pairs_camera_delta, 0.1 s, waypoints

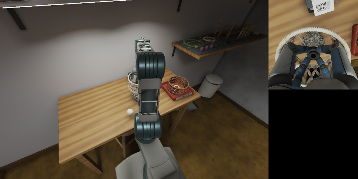R 38 -60 808, 0 71 71, 83 40 -40, 35, tips 0 -27 156, 28 0 156, 0 27 156, -26 0 156. Base. Head -18 45. Camera 699, 0 -71 -71

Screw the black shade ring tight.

position x=+0 y=+0 z=+1 rotation rx=+0.1 ry=-2.7 rz=-2.9 grip=-14 thumb thumb_x=+0 thumb_y=+19 thumb_z=-9 index index_x=-30 index_y=+0 index_z=-16 middle middle_x=+0 middle_y=-31 middle_z=-17 ring ring_x=+29 ring_y=+0 ring_z=-17 | base forward=+0 left=+0 turn_left=+0.0 | head pan=-0.3 tilt=-0.1
